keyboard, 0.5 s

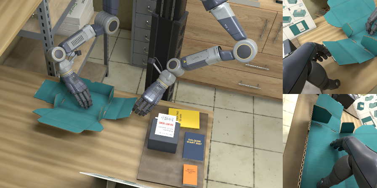R -201 1309 1148, 2 100 -3, 77 -3 -63, 96, tips 15 -12 122, 21 106 124, 4 107 125, -12 107 121, -28 105 102. L 71 1286 1102, -41 91 5, 46 16 87, 68, tips 15 -5 124, 21 -89 125, 4 -89 126, -13 -88 122, -27 -91 108. Base. Camera 2174, 5 74 67, 100 -6 0

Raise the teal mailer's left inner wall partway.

R> x7 L> a27 r34 w8 l1
